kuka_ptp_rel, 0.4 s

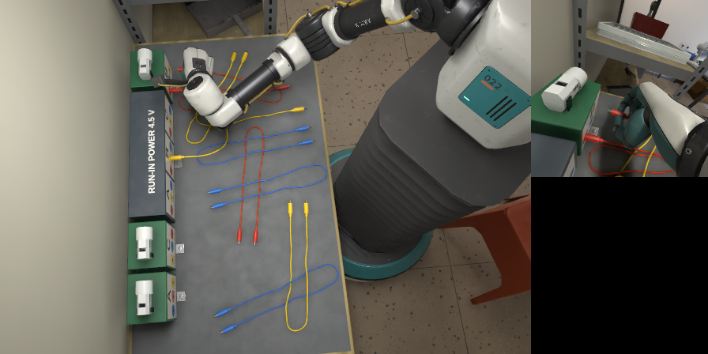R joints 0 35 79 -16 -101 138, 285 -624 88, 9 -43 -90, -74 -63 23, 0, tips 18 36 106, 19 56 108, 7 45 62, -10 43 55, -22 42 50. Torso joints 418. Base. Camera 554 -40 1094, -20 -20 -96, -71 70 0

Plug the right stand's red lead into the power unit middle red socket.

SET_thumb({thumb_x -2.0, thumb_y -6.1, thumb_z 5.0})
SET_index({index_x -2.0, index_y 5.0, index_z 5.0})
SET_middle({middle_x 0.0, middle_y -0.1, middle_z 1.4})
SET_ring({ring_x -0.6, ring_y 0.9, ring_z 0.3})
SET_little({little_x -0.4, little_y 1.0, little_z -0.9})
